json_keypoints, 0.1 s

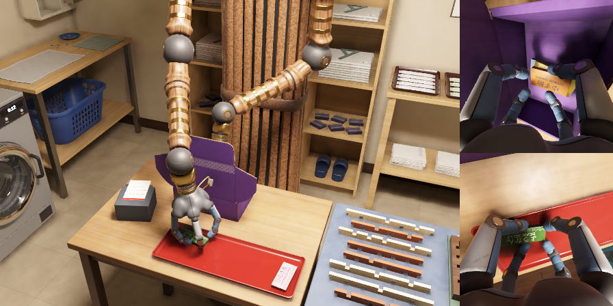R 637 42 28, 3 20 -98, 82 55 14, 51, tips 0 -37 179, 33 0 178, 0 34 178, -38 4 179. L 439 -4 61, 42 0 -91, -63 -72 -30, 58, tips 0 45 179, 33 0 174, 0 -32 174, -46 -3 179. Base. Camera 1562 538 1026, -78 -32 -54, -38 92 0
{"right": {"points": [632.7, 17.8, 145.6, 607.7, 22.4, 23.0, 665.8, 61.6, 33.2], "thumb": [0.0, -36.8, 178.9], "index": [33.3, 0.0, 178.0], "middle": [0.0, 33.7, 178.0], "ring": [-37.9, 3.6, 179.4]}, "left": {"points": [388.9, -5.0, 170.3, 414.9, -32.2, 49.9, 463.8, 23.4, 72.9], "thumb": [0.0, 45.1, 178.6], "index": [33.4, 0.0, 173.9], "middle": [0.0, -32.1, 173.7], "ring": [-45.9, -3.0, 178.7]}, "base": [0.0, 0.0, 0.000]}

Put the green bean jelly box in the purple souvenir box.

{"right": {"points": [632.8, 16.8, 144.2, 613.8, 25.5, 22.7, 660.4, 57.1, 30.9], "thumb": [0.0, -30.0, 174.7], "index": [25.2, 0.0, 172.7], "middle": [0.0, 25.5, 172.7], "ring": [-25.7, -1.9, 172.8]}, "left": {"points": [387.2, -4.9, 192.3, 405.9, -40.6, 68.6, 469.4, 31.9, 98.4], "thumb": [0.0, 53.7, 178.6], "index": [48.5, 0.0, 177.4], "middle": [0.0, -48.7, 177.3], "ring": [-54.5, -1.0, 178.6]}, "base": [0.1, 0.0, 0.000]}
